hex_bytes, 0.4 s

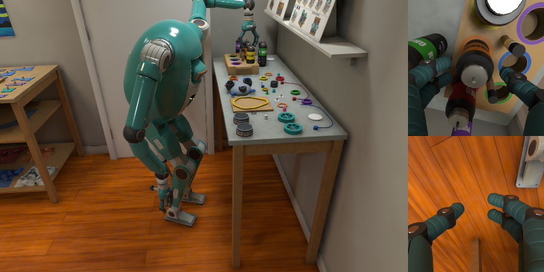R -250 1121 1152, -1 100 -1, 31 1 95, 30, tips 0 -24 145, 12 23 147, -12 23 147. L 264 463 1900, 3 100 -1, -96 2 -29, 61, tips 0 40 146, 12 -39 147, -12 -38 146. Base. Camera 1435, -2 51 86, 100 4 0

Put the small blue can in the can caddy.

800800800800800800C4B8008008008008008008008008007E57C65FF81882F79A7BA80081A7FF8007EB8008007DE800800800800
